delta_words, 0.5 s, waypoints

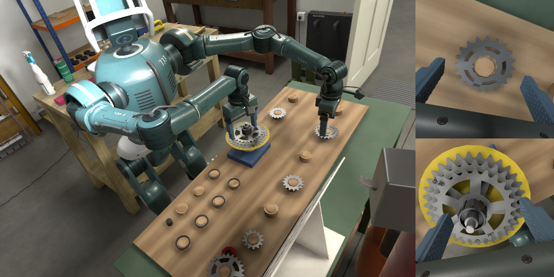R 16 641 771, 1 100 1, -84 2 -54, 86. L 320 706 818, 0 100 0, -55 0 -84, 98. Base. Camera 774, -11 65 75, 99 17 0

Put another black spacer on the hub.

R left 28 up 45 near 22 ccw 2 B500500500
